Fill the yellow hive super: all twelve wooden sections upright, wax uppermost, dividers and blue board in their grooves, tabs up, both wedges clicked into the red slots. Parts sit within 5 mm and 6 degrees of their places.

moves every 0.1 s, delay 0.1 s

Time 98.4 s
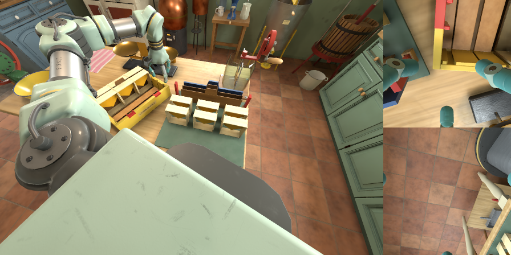C560 R633566228500600500416500554142t500418647i571541647m429541647e629542166 L466611397496600505401496511073t500545646i539478647m462478646e417546348 E532559

L574494475498524499500e546493518
L574494474498524499500
L574494474498524499500
L573495474498523499500
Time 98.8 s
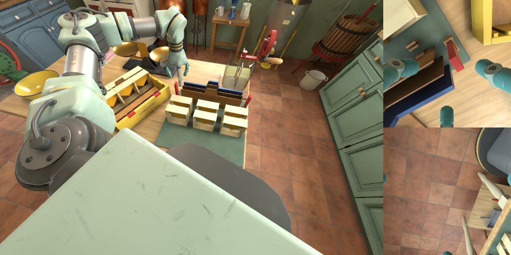C560 R632566228500600500416500554142t500418647i571541647m429541647e629542166 L488610390498600503407497536073t500545646i539478647m462478646e430544353 E532559

L573495475498523499500
L572495475498523499500
L570495476498523499500
L560495479498519499500
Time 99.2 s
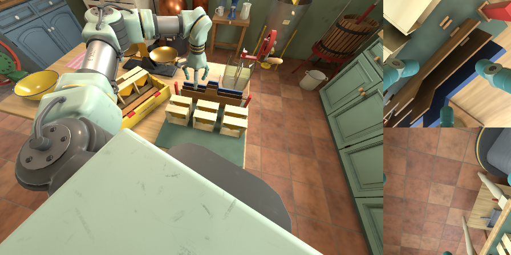C560 R632566227500600500416500554142t500418647i571541647m429541647e629542166 L511609382499600502418498557073t500545646i539478647m462478646e447543356 E532559

L547496484499515499500
L529497490499509499500
L514498494
hold
